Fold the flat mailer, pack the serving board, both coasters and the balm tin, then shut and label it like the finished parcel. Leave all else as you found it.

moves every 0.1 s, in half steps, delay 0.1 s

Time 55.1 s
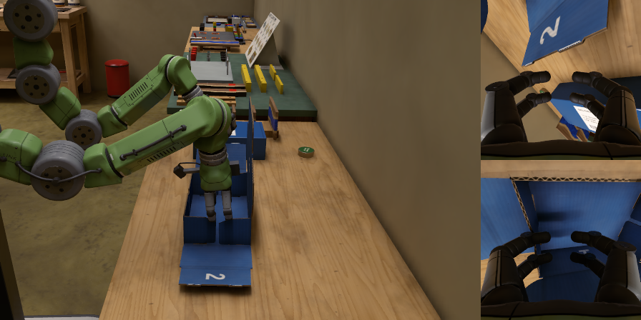C525 R495635469512598518494483598027t519479630i518522631m482522631r482478631e416598442 L492628557557582501428550548029t519522630i518478631m482478631r482522631e392615538

Rr500494502 L493550492
L497520494
Rt499497501 L498502495
L498498495
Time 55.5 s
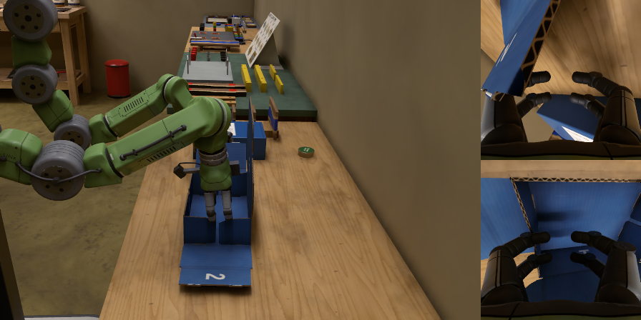C525 R495635469512598518494483598028t519478631i518522631m482522631r482478631e416598442 L491639556557582502428550548029t519522630i518478631m482478631r482522631e386618536

L499496493
L501492489
Rt500499501 L502478476499500497500
L500462462500502496500t500503500i500497500m500497500r500503500
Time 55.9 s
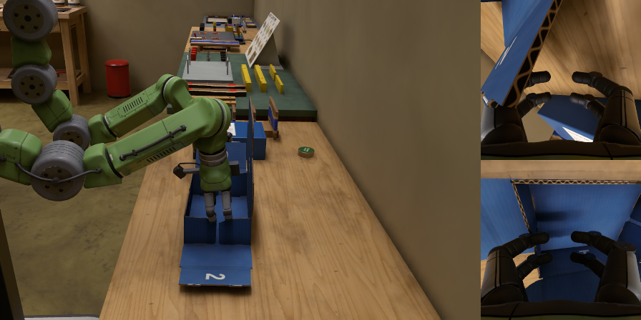C525 R495635469512598518494483598029t518477631i518522631m482522631r482478630e416598442 L491639555557582502428550548029t519522630i518478631m482478631r482522631e386618536

Rt500500501 L502458451500502496500
Rr500494504 L502458446501502494500
L502464442504504493500t500505500i500495500m500495500r500505500
Rt501500501 L502470437507506492500i500495500
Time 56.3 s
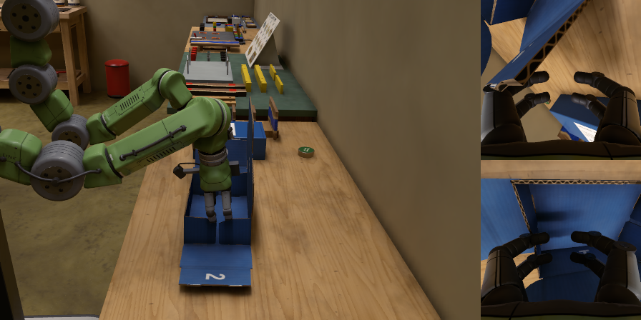C525 R495635469512598518495483598029t518477631i518522631m482522631r482478630e416598442 L491631546560580501430552549034t519525630i518475631m482475631r482525631e386617534

L502478433507510490500i500495500
L503484431511514488500i500496500
L506492430511514488500
L508500431511512492500
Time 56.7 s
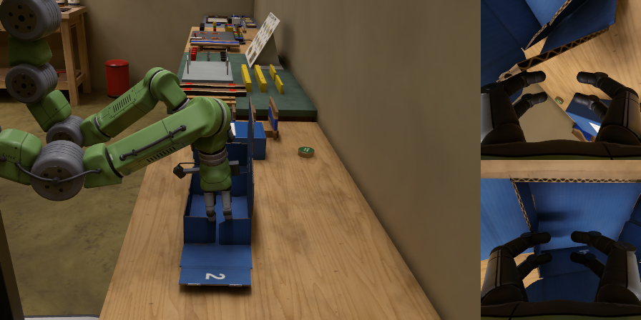C525 R495635469512598518495483598027t518479630i518522631m482522631r482477631e416598442 L492626533566575502437553557043t519529630i518471631m482471631r482528631e384617532

L506508442510512494500
Rr500496503 L507516454512514495500
Rt501498502r500497502 L508522464518520496500i500499500
Rr500498502 L511524467523524499500t500498500i500501500m500501500r500499500
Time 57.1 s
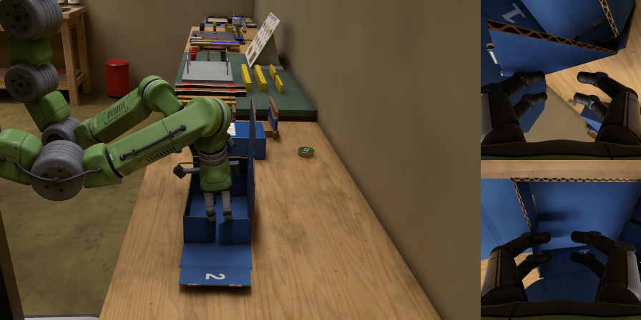C525 R495635469512598517495483598027t519479630i518522631m482522631r482476632e416598442 L494627521570572502445551566044t519530630i518470630m482471631r482529631e383618530

Rt500497502 L510520473527528501500i500501501
Rr500499502 L509518480529528502500
L508516486530528500500
Rt500497502r500499502 L506516489527528501500i500502501m500503500r500497500
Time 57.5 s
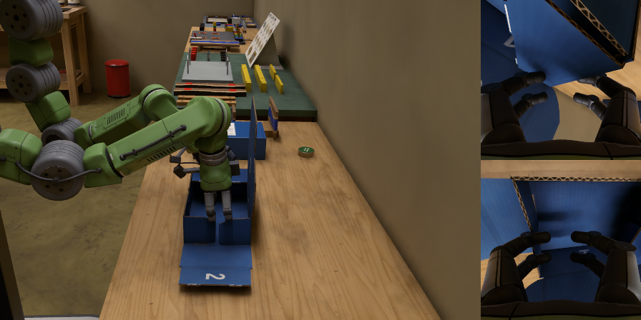C525 R495635469512598517495483598027t519479630i518522631m482522631r482477631e416598442 L496630515570571502459538583040t519528630i518472630m482472631r482528631e384618529

R491522500 L507516492524524502500t500498499i500504499m500505498r500495498
L506514494522522501500t500497499i500505499m500506498r500494498
L505520496522522501500t500496499i500505499m500505498r500495498
L503526499524524502500m500504499
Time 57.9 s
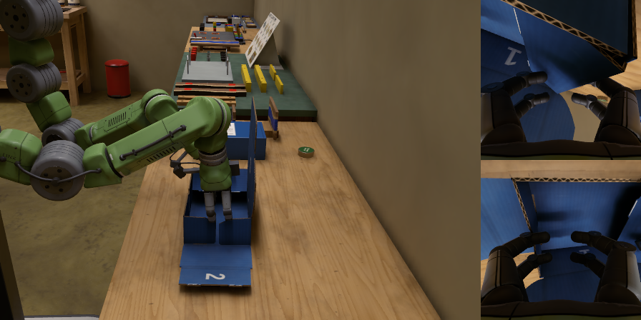C525 R495635469512598517495483598028t519478631i518522631m482522631r482478631e416598442 L497633514571571502475522594037t519527630i518474629m482476630r482524629e384618529

Rr500498501 L503526499520520502500t500496500i500504500r500497500
L502520501515514501500t500496499i500504499m500504499r500496499
L501518503512512502500t500496499i500505499m500504499r500496499
Rr500497502 L501518503512512504500t500496499i500506499m500505499r500495499
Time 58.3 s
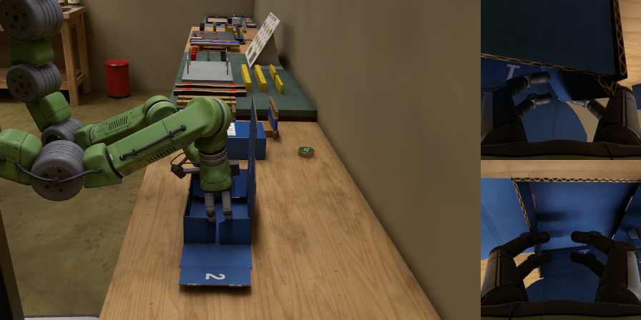C525 R495635468512598517495483598028t519478631i518522631m482522631r482479631e416598442 L498637513570571502489509599030t519523629i518477629m482480629r482520629e383618529

L501520503510508503500t500495500i500507499m500505499r500495499
L502522501506506501500t500495500i500507499m500505499r500494499
L501524498504506500500t500495499i500507498m500506498r500493498
L499528497504506500500r500493498
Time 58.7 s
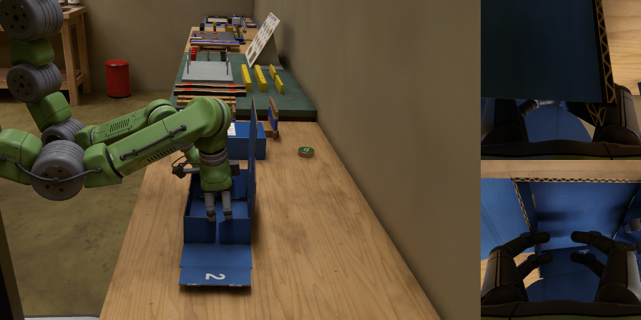C525 R495635469512598517494483598028t518478631i518522631m482522631r482479631e416598442 L498640514570572502495502600022t519519629i518481628m482485627r482517628e383619529

Rr500497502 L498526499t500498500i500504500m500500501r500495499
Li500506499m500500501r500493498
L498514499t500495499i500510497m500504499r500489496
Rt500498502 L500512500i500511496m500505497r500488495
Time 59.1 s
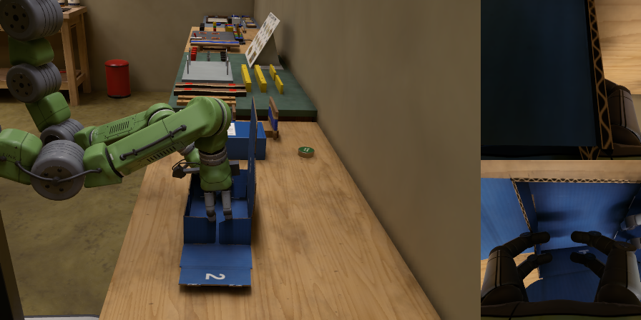C525 R495635469512598518494483598028t518478631i518522631m482522631r482478631e416598442 L498642514570571501498501600021t519518629i518481628m482488627r482517628e383619529

L499512502t500494498i500512496m500506497
L501510503i500512495m500506496r500487494
L501510503i500513494m500507495r500487494
L501510503t500494498i500514494m500508495r500487494
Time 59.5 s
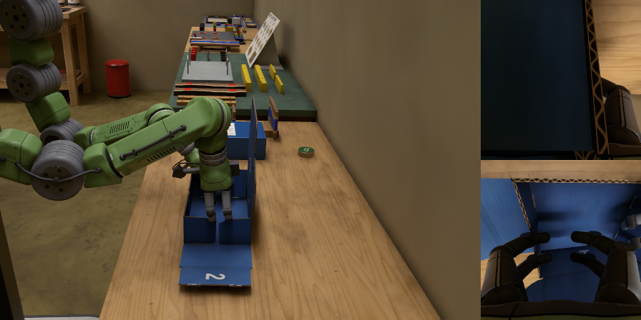C525 R495635469512598518494483598028t518478631i518522631m482522631r482478631e416598442 L498642514570572501498501600018t519516628i518482629m482489627r482516628e383619530

L500510504i500514493m500509494r500486493
L500508504t500494498i500515493m500510494
Li500515492m500511493r500485492
L501508503t500494497i500516491m500512492
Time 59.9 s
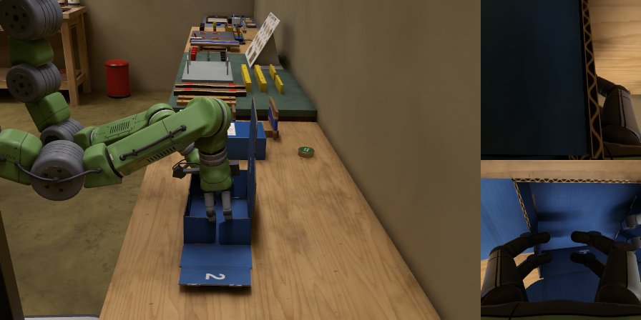C525 R495635468512598518494483598028t518478631i518522631m482522631r482478631e416598442 L498642514570572501498501600016t519515628i518483629m482488627r482515627e382619530

L501508503502500501500m500513492r500484492
Lt500493497i500517491
Li500517490m500514491r500483491
Li500518490m500515490
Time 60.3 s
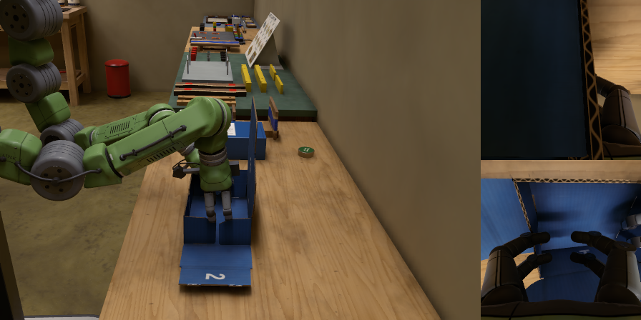C525 R495635468512598518494483598028t518478631i518522631m482522631r482478631e416598442 L498643514570572502498500600015t519515628i518483629m482489627r482515627e383619530

L499504502497502501500t499492496i500519489r500482490
L499502502495504502500m500516489
L500498500495504502500i500520488m500517488r500481489
L500496500496504500500t500491496i500520487m500518487r500481489
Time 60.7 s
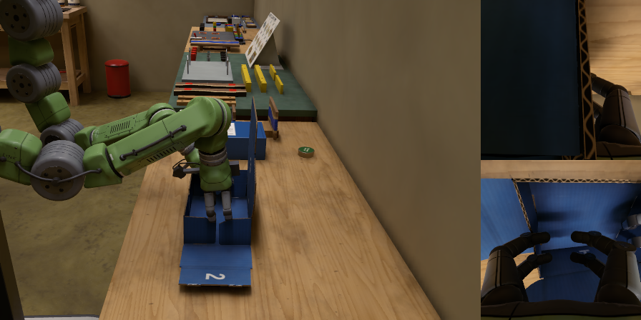C525 R495635469512598518495483598028t518478631i518522631m482522631r482478631e416598442 L498643515569572499499502600014t518514628i518484629m482489627r482514627e382619530

Rt501498501 L500496500498504499500i500520485m500518486r500480488
Lt501490495i500521485m500519485
Li500521484r500479487
Li500522484m500520484
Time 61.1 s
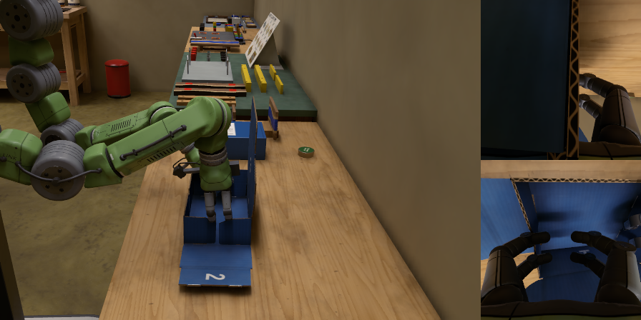C525 R495635469512598517495483598028t519478630i518522631m482522631r482478631e416598442 L498642515569572497501504600013t518514628i518485629m482489627r482514627e382619530

L500500500t500490494i500522483m500521483
Rt500497502
hold
L500498500
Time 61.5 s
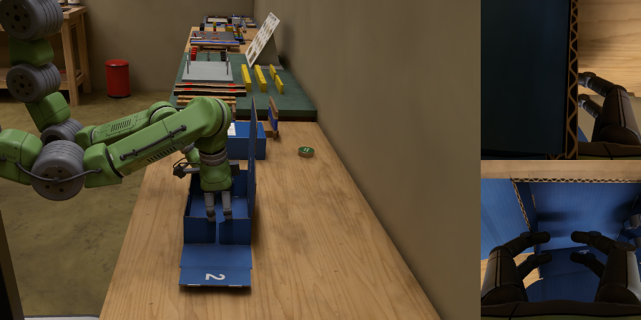C525 R495635469512598518495483598028t519478630i518522631m482522631r482478631e416598442 L498642515569572497501504600012t519514628i518485629m482489627r482514627e382619530

hold
L500498500497504501500
L499498502493506501500t500493497i500519486m500518486r500482490
Rt499498503 L499500502491508500500t500495499i500516489m500515488r500485493
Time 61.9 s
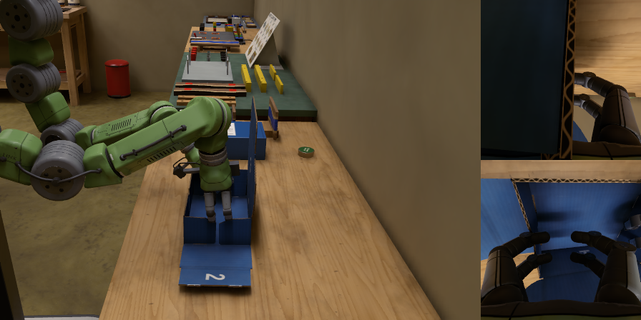C525 R495635468512598518495483598028t519478630i518522631m482522631r482478631e416598442 L498642515569572495503505600012t519513628i518485629m482489627r482513626e382619530

L499500502491510500500t500493498i500518487m500518486r500483491
L499498502491510500500t500491496i500521484m500520483r500480489
Rr500499502 L500498500491510500500i500522482m500521481r500479487
L500498500493506501500r500480488
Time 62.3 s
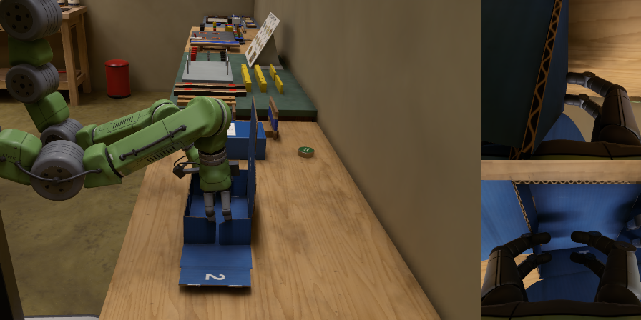C525 R494635468511598518495483598027t518479630i518522631m482522631r482477631e416598442 L498642515569571487508510599012t519513628i518485629m482488628r482513626e382619531

Rt500496503 L500498500496504500500t500492497i500521483r500481489
Lt500496500i500516488m500517486r500486494
Rr500500501 Lt500495499i500518486m500519484r500484493
Lt500493498i500521483m500521481r500482490
Lt500492497i500522482m500522480r500480489
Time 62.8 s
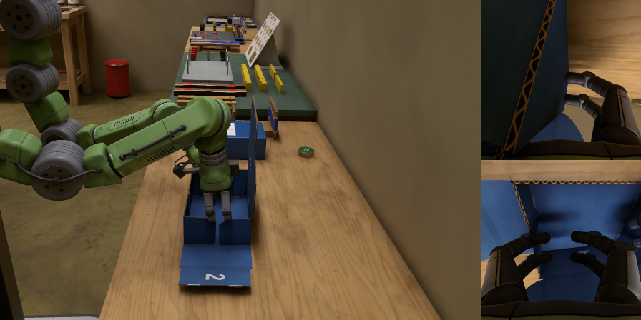C525 R494635468512598517495483598028t518478631i518522631m482522631r482478632e416598442 L498642515569571483510513599011t519513628i518486629m482488628r482513626e382619531

Rt501496503r500499500 L499498502502498501500t500495499i500519485m500519483r500484492
Rr500499500 L501496503504494500500t500498501i500514489m500516487r500488496
L500496504507494499500t500496500i500517487m500518484r500486494
L499496506507494499500t500494498i500519484m500520481r500483491
